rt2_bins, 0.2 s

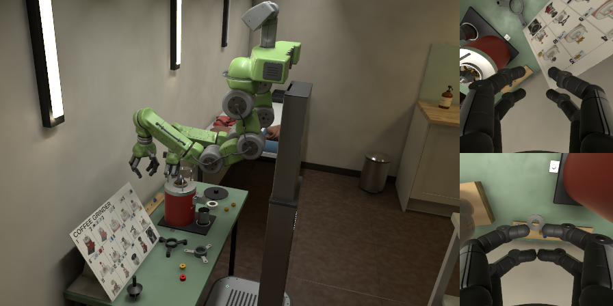R 484 -125 879, 7 1 -100, -11 99 0, 14, tips 18 -15 131, 18 15 131, -18 8 128, -18 -8 128. L 472 203 1063, 10 -10 -99, 69 72 0, 30, tips 19 23 147, 18 -23 146, -18 -23 147, -18 23 147. Base. Camera -216 1537 1811, 21 -89 -40, -96 -26 7

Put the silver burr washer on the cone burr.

0 112 147 164 128 128 120 254 128 128 128 128 128 128 128 128 128 128 128 128 128 128 128 128 128 128 194 128 128 128 128 128 128 128 128 128 128 128 128 128 128 128
